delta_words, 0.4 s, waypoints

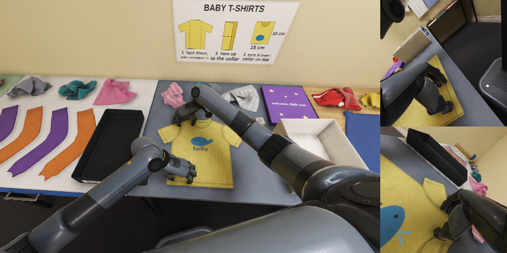R -22 646 514, 0 100 1, -100 0 5, 48, tips 17 14 123, 26 78 125, 6 79 125, -15 79 121. L -38 646 231, 1 100 0, -100 1 6, 48, tips 17 -14 124, 26 -78 125, 6 -79 124, -16 -80 121. Base. Head -14 53. Camera 663, 0 79 61, 100 0 0

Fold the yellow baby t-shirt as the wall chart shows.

R right 1 down 5 tipaway 0 close 37t502526496i499485497m500490498r500491500 L left 1 down 3 tipaway 0 close 39t502472495i499517497m500510498r500509500 B500500500
